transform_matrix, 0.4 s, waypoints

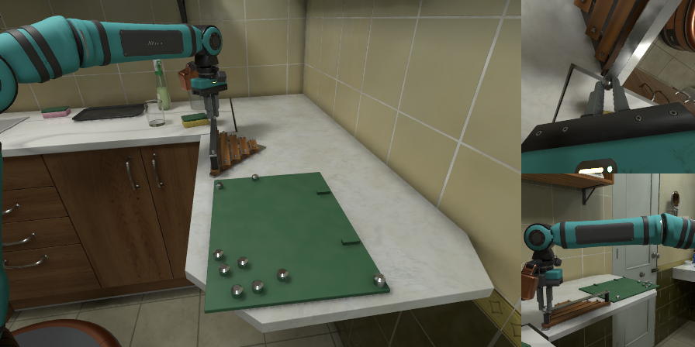R 758 294 989, 0 0 -100, -95 -31 0, 16. Camera 424 -580 1270, 44 75 -49, 85 -52 -3
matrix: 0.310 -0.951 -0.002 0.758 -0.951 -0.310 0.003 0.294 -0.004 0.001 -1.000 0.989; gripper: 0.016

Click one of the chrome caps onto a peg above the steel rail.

matrix: 0.309 -0.951 -0.001 0.759 -0.951 -0.309 0.002 0.294 -0.002 0.001 -1.000 0.990; gripper: 0.026
